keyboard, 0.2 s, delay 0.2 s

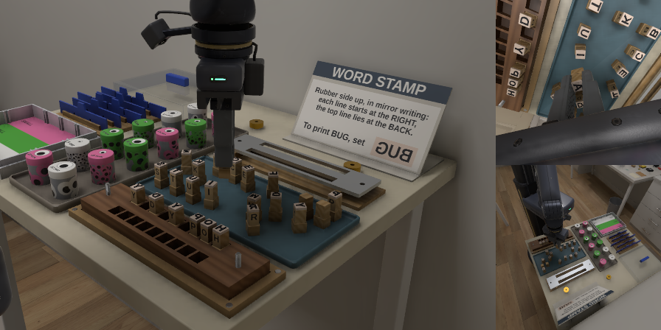R -26 249 581, 0 100 0, 6 0 100, 12. Base. Camera 333, 0 41 91, 100 -1 0

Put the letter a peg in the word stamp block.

> a35 f2 s9 e15 x3
